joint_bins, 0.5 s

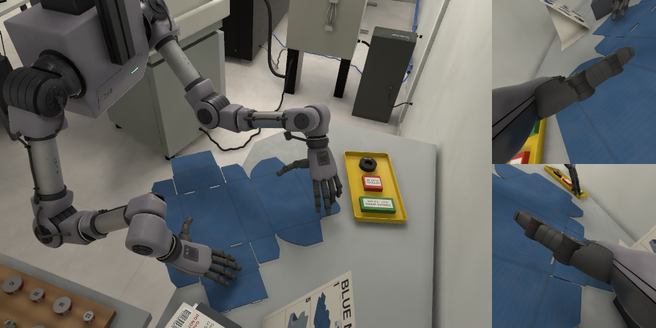R joints -1 21 124 33 -89 -9, 428 -289 815, -9 1 -100, 90 44 -7, 96, tips 120 30 46, 30 139 102, 5 155 100, -20 141 102, -44 122 85. L joints 41 -13 69 16 -86 -51, 639 78 833, 2 5 -100, -52 85 3, 96, tips 120 -30 46, 30 -140 101, 5 -154 101, -17 -113 111, -40 -103 95. Torso joints 390. Base. Camera 719 -696 1695, -25 66 -71, 93 37 1

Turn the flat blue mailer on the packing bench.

130 133 119 122 137 133 254 128 128 128 128 128 128 128 127 129 128 128 128 128 128 128 133 128 114 153 112 89 255 128 128 128 128 128 128 128 128 128 128 124 128 127 123 126 128 128 128 128
